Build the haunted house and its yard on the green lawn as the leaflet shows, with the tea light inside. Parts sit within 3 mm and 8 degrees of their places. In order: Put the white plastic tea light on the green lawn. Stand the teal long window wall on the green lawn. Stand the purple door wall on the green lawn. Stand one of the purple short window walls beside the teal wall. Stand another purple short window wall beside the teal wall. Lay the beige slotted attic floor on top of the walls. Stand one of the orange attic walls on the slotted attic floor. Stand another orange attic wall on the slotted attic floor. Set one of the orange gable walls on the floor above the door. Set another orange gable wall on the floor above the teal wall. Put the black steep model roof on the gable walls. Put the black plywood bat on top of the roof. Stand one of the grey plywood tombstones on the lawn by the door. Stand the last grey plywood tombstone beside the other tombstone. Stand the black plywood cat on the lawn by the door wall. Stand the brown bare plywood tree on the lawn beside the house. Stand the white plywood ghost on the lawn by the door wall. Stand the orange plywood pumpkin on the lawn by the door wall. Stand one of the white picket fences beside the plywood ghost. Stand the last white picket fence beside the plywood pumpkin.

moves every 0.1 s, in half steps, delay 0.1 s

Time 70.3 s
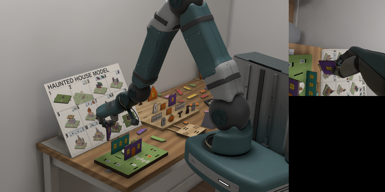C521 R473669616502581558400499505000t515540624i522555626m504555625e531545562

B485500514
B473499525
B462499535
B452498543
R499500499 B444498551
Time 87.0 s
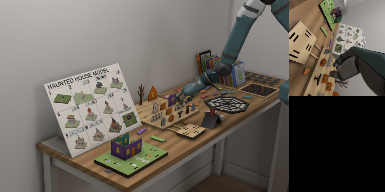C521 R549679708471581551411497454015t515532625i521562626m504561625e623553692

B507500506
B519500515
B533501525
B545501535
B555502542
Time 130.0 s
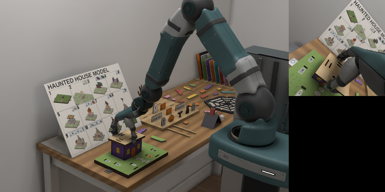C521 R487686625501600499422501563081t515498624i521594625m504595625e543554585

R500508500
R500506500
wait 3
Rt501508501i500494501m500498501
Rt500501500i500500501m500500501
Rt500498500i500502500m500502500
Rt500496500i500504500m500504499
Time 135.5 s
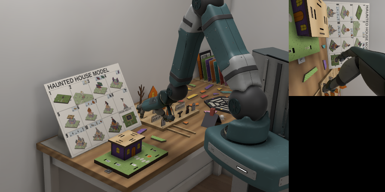C521 R516678660518579559405498531085t516497625i521596626m504598625e552552597

R512510593500512500500t500511500i500491500m500488500
R514510600500514500500t500513500i500488500m500488500
R514510603500512500500t500514500i500489500m500488500
R514508603500512500500t500511500i500489500m500488500
R515508601502512501500t500509500i500488500m500488500
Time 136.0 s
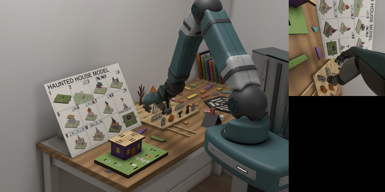C521 R519681684524579556409499541047t515517625i521579626m504579625e553559607

R515510601502510501500t500509500i500488500m500488500
R514510600501510498500t500509500i500491500m500489500
R514510603501508498500t500503500i500494500m500494500
R513510601502508501500t500504500i500496500m500497500
R514510600502508501500t500503499i500496499m500499499
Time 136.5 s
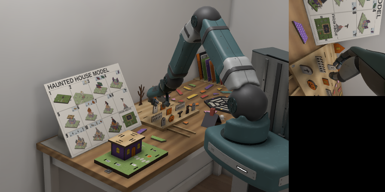C521 R523683711529579554413499549021t515528625i521565626m504564626e555570618

R514510600502508501500t500503500i500499500m500499500
R514510600500508500500
R512508598500506500500
R510508583503504500500
R507508562503504500500
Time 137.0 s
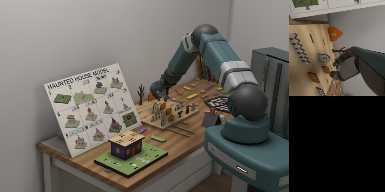C521 R526686736533579551417499555017t516531625i521563626m504563626e557587628

R504508538
R503508521
R501506508
hold
hold
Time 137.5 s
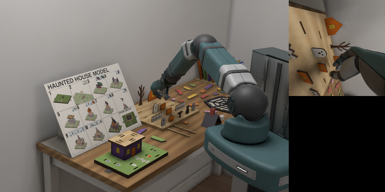C521 R527688744533579552417498556017t516531625i521563626m504563626e557597632

hold
R498516499
R498532499
R500542497
R500538500
R501532498
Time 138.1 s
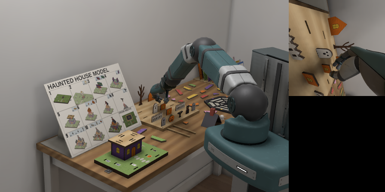C521 R527693743533579552417498556017t516531625i521563626m504563626e557601632

R500520500
R500508500
hold
R498500499
hold
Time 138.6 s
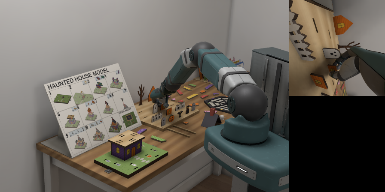C521 R527698743533579552417498556017t516531625i521563626m504563626e557604633

Rt500505500i500494500m500495500
hold
Rt500506500i500493500m500494500
Rt499505500i500493500m500494500
Rt499505500i500493500m500494500
Rt500506499m500494499
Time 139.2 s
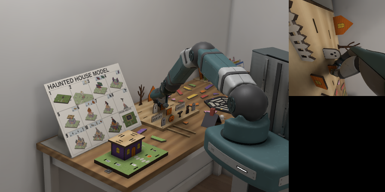C521 R527698743533579552417498556002t515538625i521555626m504555626e557604633

Rt500504498i500496498m500499499
Rt501509496i500494497m500499498
Rt501511496i500493497
Rm500498499
R500496500
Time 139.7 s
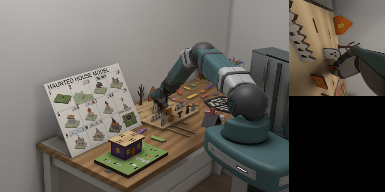C521 R527698743533579552417498556000t515539624i522553626m504554625e557604633

R500476500t501509497
R498452496
R492430482500498500500
R482426463500496500500
R468444440500492500500
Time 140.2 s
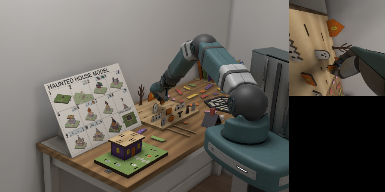C521 R526687741533579552417498555000t515539624i522553626m504554625e557597631

R458472418500490500500
R451490407498488499500
R451492407498488499500
R450492406500488500500
R451494404499488502500
